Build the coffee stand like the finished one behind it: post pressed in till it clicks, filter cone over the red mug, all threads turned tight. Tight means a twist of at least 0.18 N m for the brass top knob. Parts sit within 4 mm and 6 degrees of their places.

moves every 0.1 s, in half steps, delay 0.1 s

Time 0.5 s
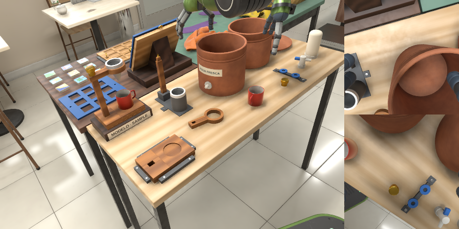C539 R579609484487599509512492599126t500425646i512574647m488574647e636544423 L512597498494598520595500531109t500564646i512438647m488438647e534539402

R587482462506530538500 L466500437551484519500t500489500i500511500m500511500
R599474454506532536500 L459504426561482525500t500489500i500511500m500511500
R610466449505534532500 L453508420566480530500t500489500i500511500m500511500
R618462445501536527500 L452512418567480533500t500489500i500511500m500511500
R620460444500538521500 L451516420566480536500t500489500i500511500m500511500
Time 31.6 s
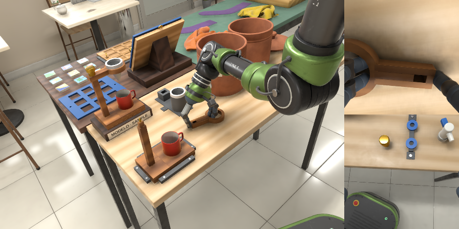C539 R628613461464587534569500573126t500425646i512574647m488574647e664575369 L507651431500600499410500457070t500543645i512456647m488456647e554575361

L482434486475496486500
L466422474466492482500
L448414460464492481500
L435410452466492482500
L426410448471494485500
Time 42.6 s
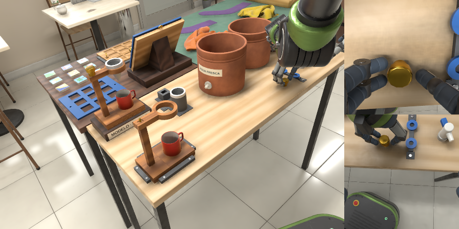C539 R628613461464587534569500573126t500425646i512574647m488574647e664575369 L596649478500600500588500548029t500523646i512477646m488477646e565568388

Lt500499500i500501500m500501500
Lt500494499i500505499m500504499
Lt500490497i500507498m500507498
Lt500489496i500508498m500509498
hold
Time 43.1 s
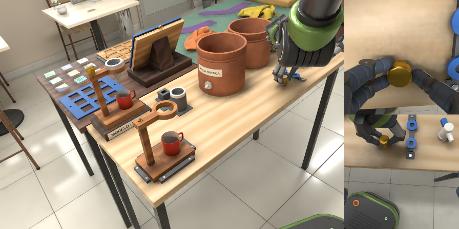C539 R628613461464587534569500573126t500425646i512574647m488574647e664575369 L596649478500600500588500548022t500519645i512481646m488480646e565568388

Lm500508498
hold
hold
L497482497505496503500
L492466492508492506500
L477450484515486508500
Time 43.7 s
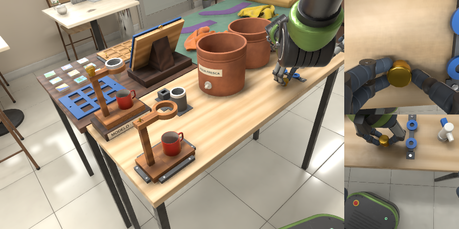C539 R628613461464587534569500573126t500425646i512574647m488574647e664575369 L596649478500600500588500548021t500519645i512481646m488480646e565568387

L457440472518482512500
L435436460521478515500
L418438450519476518500
L406440443517478516500
L400442438514478515500
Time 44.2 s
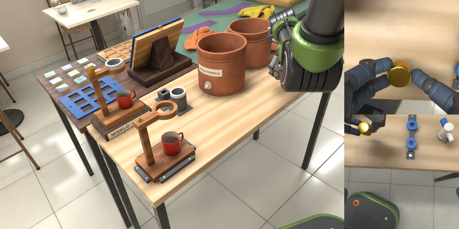C539 R628613461463587534569500573126t500425646i512574647m488574647e664575369 L585636472490599513580501560021t500519645i512481646m488480646e561574369

L398444437512480513500
L399446434509480512500
L399446434509482510500
L398444432507482511500
L400444432505482509500
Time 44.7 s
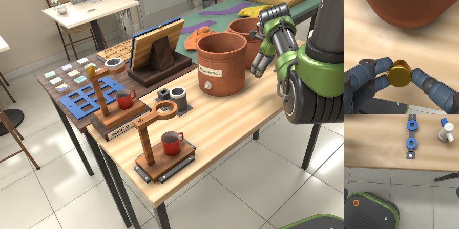C539 R628613461463587534569500573126t500425646i512574647m488574647e664575369 L563624458478596519570501572021t500518645i512481646m488480646e558576349

L403442433502480508500
L402442431502480506500
L404442431501480504500
L404442429499480504500
L406442428499480502500
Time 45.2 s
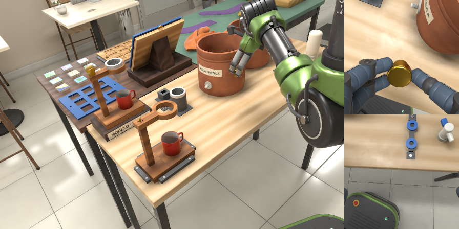C539 R628613461464587534569500573126t500425646i512574647m488574647e664575369 L541612444472594518558502581021t500518645i512481646m488480646e560574335

L405444427498480501500
L405446425497478497500t500492498i500508497m500509497
L404450423495478495500
L405452420494476493500
L405458418495476491500
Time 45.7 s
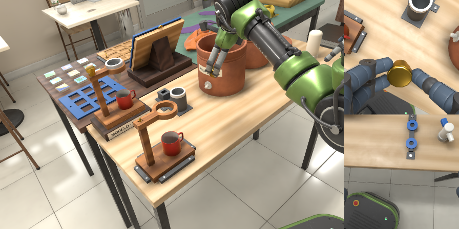C539 R628613461464587534569500573126t500425646i512574647m488574647e664575369 L520600428470595512545502589021t500519645i512482646m488481646e568574333

L402464417495476489500
L402472415494476485500
L401480413495474483500
L403490412495474481500
L406496414497474480500
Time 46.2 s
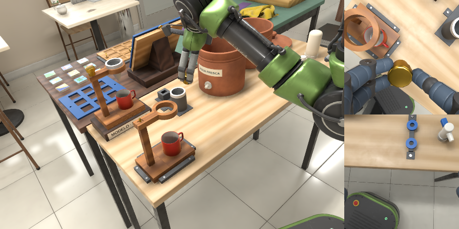C539 R628613461464587534569500573126t500425646i512574647m488574647e664575369 L499592409478597504528502596021t500519645i512482646m488481646e568575343

L411504419497476480500
L416510421497478482500
L424514428498480484500
L430514434500482484500
L443512445500486485500
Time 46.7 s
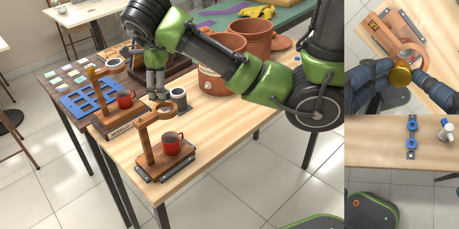C539 R628613461464587534569500573126t500425646i512574647m488574647e664575369 L480594392492600500510501599021t500519645i512482646m488481646e556576351

L457508458499488490500
L476504473
hold
hold
L504498499500500500500
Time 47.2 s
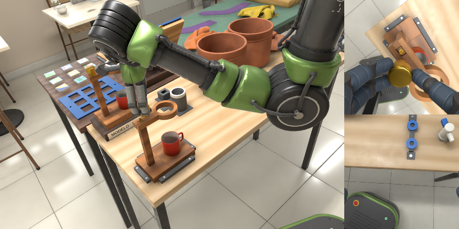C539 R628613461464587534569500573126t500425646i512574647m488574647e664575369 L471596384500600500502500600021t500519645i512482646m488481646e548575352

hold
L499498498
L493500498
L485500498
L481502499
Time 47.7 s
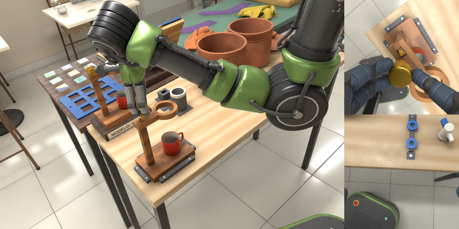C539 R628613461464587534569500573126t500425646i512574647m488574647e664575369 L470596384500600500502500600021t500519645i512482646m488481646e548575352

L481502499
L487506499
L496508499
L499510498
L503512497
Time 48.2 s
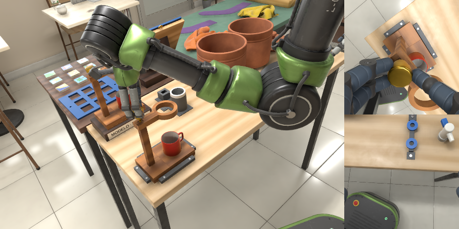C539 R628613461464587534569500573126t500425646i512574647m488574647e664575369 L467598384500600500502500600021t500519645i512482646m488481646e545575353

L503512497
L504510499
hold
hold
L501498498502500499500
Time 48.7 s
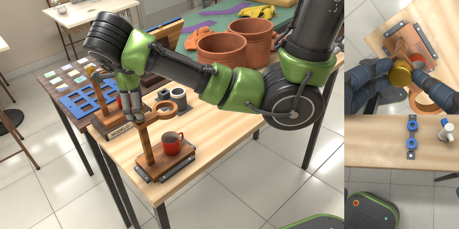C539 R628613461464587534569500573126t500425646i512574647m488574647e664575369 L467600384500600500502500600021t500519645i512482646m488481646e546575353

hold
hold
L504498499500530500500t500489496i500508498m500509497
L504500499500554500500
L502500499500548500500t500496499i500503499m500503499
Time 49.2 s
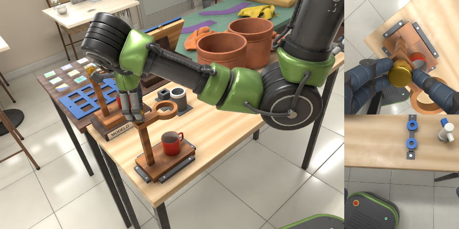C539 R628613461464587534569500573126t500425646i512574647m488574647e664575369 L467600384500600500507500600021t500519645i512482646m488481646e545575353

L501500498500518500500t500501500i500499500m500499500
L501500498500462500500t500503500i500498500m500498500
L501500498500412500500t500504500i500497500m500497500
L501500498500378500500
L501498498501366502500
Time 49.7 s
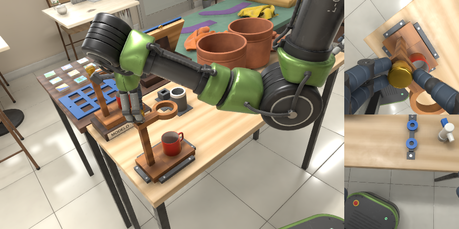C539 R628613461464587534569500573126t500425646i512574647m488574647e664575369 L467601384501600500495500600027t500522645i512479646m488478646e545575353

L502496499501364502500t500501500i500499500
L502496499501372504500t500496500i500504500m500503500
L500496500501412504500m500504500
L500498500501462504500t500496500m500504500
L502498499501532502500t500496498i500503499m500502499
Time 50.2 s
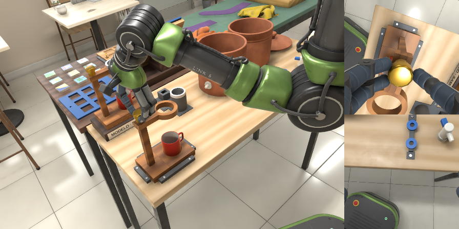C539 R628613461464587534569500573126t500425646i512574647m488574647e664575369 L467600384500600500420500560024t500521646i512480647m488480646e558576351

L501500498500588500500t500487495i500510497m500509497
L501500498500622500500t500480490i500516493m500515494
L502498499502634499500t500479490i500518492m500515494
L502498499502638499500t500477489i500520492m500516494
L502496499502630499500t500483493i500515495m500512496
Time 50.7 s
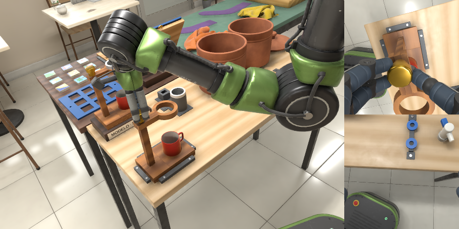C539 R628613461464587534569500573126t500425646i512574647m488574647e664575369 L467601384500600499467501595019t500518644i512481646m488482645e552576352

L501496498502592499500t500494498i500505499m500504499
L501496498502538499500t500501500i500499500m500499500
L501498498500468500500t500502500i500498500m500498500
L501498498500412500500
L501498498500378500500
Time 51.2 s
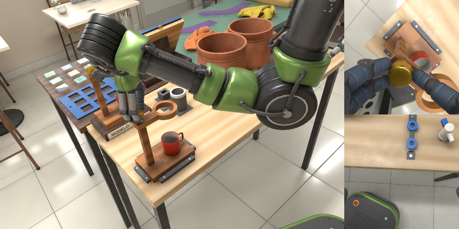C539 R628613461464587534569500573126t500425646i512574647m488574647e664575369 L467601384500600500513500599024t500521644i512479646m488480646e543575353

L502498499502366499500
L502498499501364502500
L501498498501372502500t500503501i500503500m500502501
L499498498501412504500t500497500i500503499m500502500
L499498498501462504500t500486496i500511497m500509498
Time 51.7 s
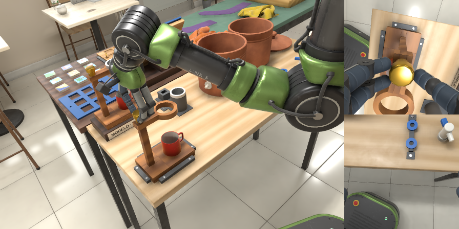C539 R628613461464587534569500573126t500425646i512574647m488574647e664575369 L467600384501600500425501566025t500523645i512480646m488481646e556576351

L502498499501532502500t500478491i500516494m500515494
L504498499500588500500t500484494i500513496m500511496
L502498499500622500500t500483493i500515495m500513495
L502498499502634499500t500484494
L502498499502638499500
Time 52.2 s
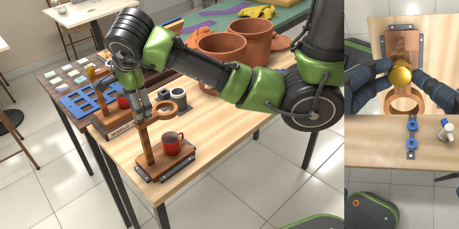C539 R628613461464587534569500573126t500425646i512574647m488574647e664575369 L467600384500600499458501591019t500519644i512482646m488483645e554576351

L501498498502630499500t500488496i500511497m500510497
L501498498502590499500t500496499i500504499m500503499
L501498498502538499500t500501500i500499500m500499500
L502498499500468500500t500502500i500498500m500498500
L502498499500412500500
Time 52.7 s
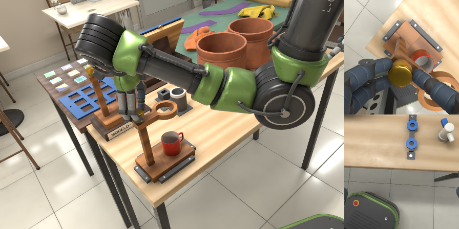C539 R628613461464587534569500573126t500425646i512574647m488574647e664575369 L467600384500600500524500597023t500521644i512480646m488482646e542574353

L502498499500378500500
L501498498500366500500
L501498498501364502500
L499498498501372504500t500503501i500503501m500502501
L499498498501410504500t500493498i500506499m500505499
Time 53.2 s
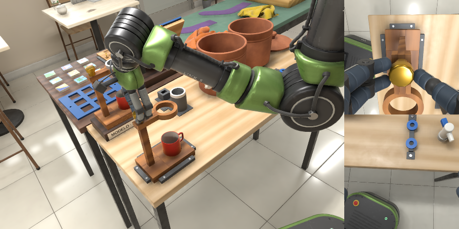C539 R628613461464587534569500573126t500425646i512574647m488574647e664575369 L467601384501600499438501578025t500522644i512480646m488480646e554576351

L499498498501462504500t500482494i500513496m500512496
L502498499501532502500t500474488i500519492m500519492
L502498499500588500500t500477489i500519492
L502498499500622500500t500477489i500520491m500519492
L502498499502634499500t500477490
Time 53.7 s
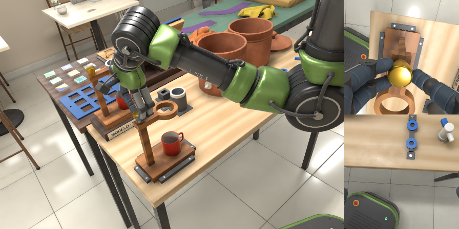C539 R628613461464587534569500573126t500425646i512574647m488574647e664575369 L467601384500600499440501580019t500519643i512482646m488483645e556576351

L502498499502638499500
L502498499502630499500t500483493i500516494m500515495
L501496498502590499500t500494498i500505499m500505499
L501496498502538499500t500501500i500499500m500499500
L501498498502468499500t500502500i500498500m500498500
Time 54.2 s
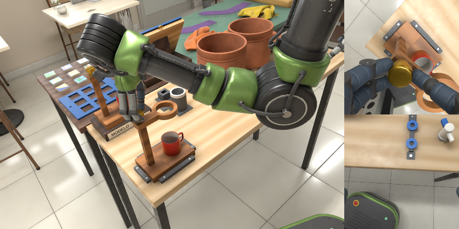C539 R628613461464587534569500573126t500425646i512574647m488574647e664575369 L467600384500600500524500597021t500520644i512481646m488482646e543575353

L502498499500412500500
L501498498500378500500
L501498498501366502500
L501498498501364502500
L501498498501372502500
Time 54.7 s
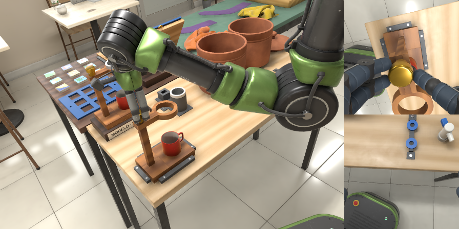C539 R628613461464587534569500573126t500425646i512574647m488574647e664575369 L467601384501600499455501589025t500522644i512480646m488480646e552576352

L500498500501410504500
L500498500
Lt500498499
hold
hold
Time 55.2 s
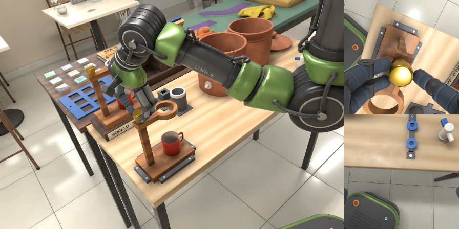C539 R628613461464587534569500573126t500425646i512574647m488574647e664575369 L467600384500600500418500557024t500521643i512480646m488480646e558576350

hold
hold
L504498499t500499500
L506498498
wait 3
Lt500500501i500502500m500501500
L503500497500508500500t500489497i500510497m500509497
L503500497499546498500t500484494i500514495m500513496
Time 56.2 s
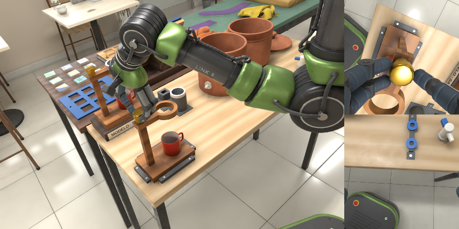C539 R628613461464587534569500573126t500425646i512574647m488574647e664575369 L467600384499600500418500557024t500522644i512480646m488481646e559576350

L503500497499590498500t500484494
L501500498502622499500t500483493i500515494m500511496
L502498499502634499500t500482493i500516494m500511496
L502498499502636499500t500480491i500518493m500513495
L502498499502630499500t500485494i500514495m500510496
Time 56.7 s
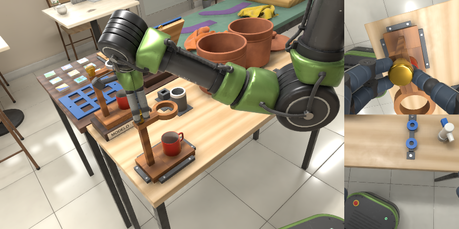C539 R628613461464587534569500573126t500425646i512574647m488574647e664575369 L467601384500600499478501598019t500519643i512482646m488485645e552576352

L502498499502590499500t500495498i500505499m500503499
L502498499502538499500t500501500i500499500m500499500
L502498499500468500500t500502500i500499500m500499500
L501498498500412500500t500501500
L501498498500378500500
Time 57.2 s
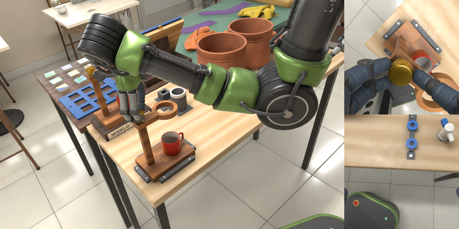C539 R628613461464587534569500573126t500425646i512574647m488574647e664575369 L467601384500600500513500599023t500521643i512480646m488483645e544575353

L501498498501366502500
L501498498501364502500
L499498498501372504500t500504502i500503501m500499502
L499498498501410504500t500495499i500506499m500503500
L500498500501462504500t500484495i500513496m500511497
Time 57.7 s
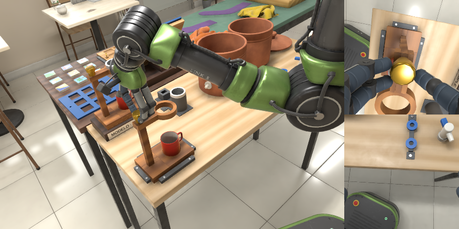C539 R628613461464587534569500573126t500425646i512574647m488574647e664575369 L467601384501600500425501566025t500524644i512481646m488482646e557576351

L502498499501532502500t500478491i500515493m500515494
L501498498500588500500t500485495i500513495m500509497
L501498498500622500500t500484495i500515495m500509497
L502498499502634499500t500483494i500517494m500510496
L502498499502638499500t500480492i500519493m500512495
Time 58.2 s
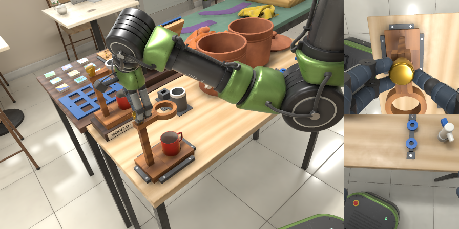C539 R628613461464587534569500573126t500425646i512574647m488574647e664575369 L467601384500600499458501591019t500520644i512482646m488486645e555576351

L502498499502630499500t500484494i500515495m500510496
L502498499502592499500t500495498i500505498m500503499
L502498499502538499500t500501500i500499500m500499500
L502498499500468500500t500503500i500498500m500498500
L502498499500412500500
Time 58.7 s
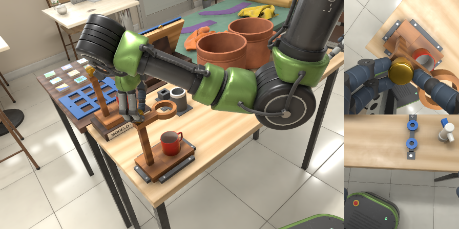C539 R628613461464587534569500573126t500425646i512574647m488574647e664575369 L467601384500600500526500597021t500520644i512480646m488485645e543574353

L502498499500378500500
L501498498502366499500
L501498498501364502500
L501498498501372504500t500503502i500503501m500498502
L499498498501410504500t500497500i500504499m500501500
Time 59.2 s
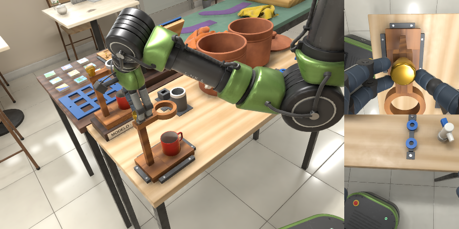C539 R628613461464587534569500573126t500425646i512574647m488574647e664575369 L467601384501600500438501578025t500524644i512479646m488484645e555576351

L499498498501462504500t500486496i500511497m500508498
L501498498500532500500t500476490i500517493m500516493
L502498499500588500500
L502498499500622500500t500480492i500518493m500514495
L502498499502634499500t500485495i500515495m500511497
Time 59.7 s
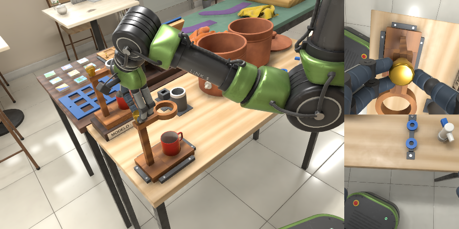C539 R628613461464587534569500573126t500425646i512574647m488574647e664575369 L467601384500600499441501580019t500520644i512482646m488486645e557576351

L502498499502638499500
L502498499502630499500t500488496i500512496m500508497
L502498499502590499500t500496499i500504499m500503499
L502498499502538499500t500501500i500499500m500499500
L502498499502468499500t500502500i500498500m500498500
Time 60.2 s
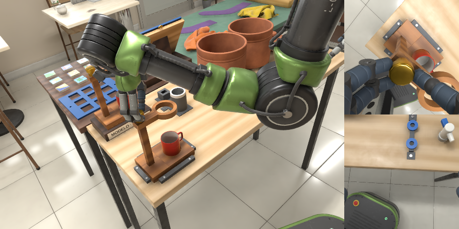C539 R628613461464587534569500573126t500425646i512574647m488574647e664575369 L467601384500600500525500597020t500521644i512481646m488486645e543575353

L502500499500412500500
L501498498500378500500
L501498498501366502500
L501498498501364502500
L501498498501372504500t500503501i500503500m500498501
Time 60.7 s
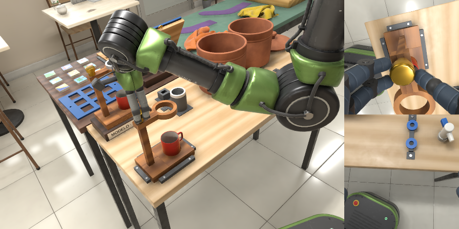C539 R628613461464587534569500573126t500425646i512574647m488574647e664575369 L467601384501600499455501589025t500523644i512479646m488484645e552576352

L499496498501410504500t500493499i500506499m500505499
L500498500501462504500t500482494i500514496m500512496
L502498499500532500500t500474488i500518492m500519492
L503500497500588500500t500477489i500518492
L501498498500622500500t500476490i500520492m500518493
